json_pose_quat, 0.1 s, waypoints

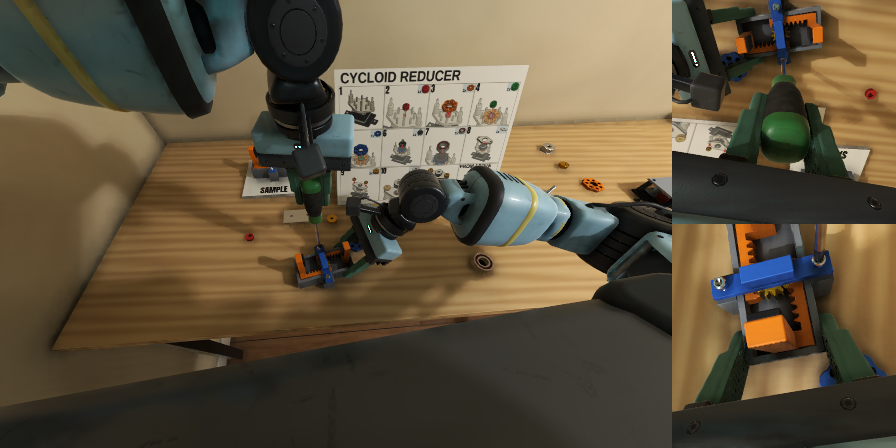R 404 -64 22, -8 61 -79, 99 13 0, 56. L 433 -13 205, -1 0 -100, 23 97 0, 29. Base. Camera 196 -12 466, 56 -9 -82, -16 -99 0
{"right": {"position": [0.404, -0.064, 0.022], "rotation": [0.246, -0.623, -0.712, -0.213], "gripper": 0.056}, "left": {"position": [0.433, -0.013, 0.205], "rotation": [0.003, -0.117, -0.993, -0.002], "gripper": 0.029}, "base": [0.000, 0.000, 0.000]}

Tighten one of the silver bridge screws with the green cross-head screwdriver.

{"right": {"position": [0.405, -0.064, 0.023], "rotation": [0.244, -0.625, -0.710, -0.214], "gripper": 0.046}, "left": {"position": [0.435, -0.012, 0.202], "rotation": [0.002, -0.359, -0.933, -0.002], "gripper": 0.000}}
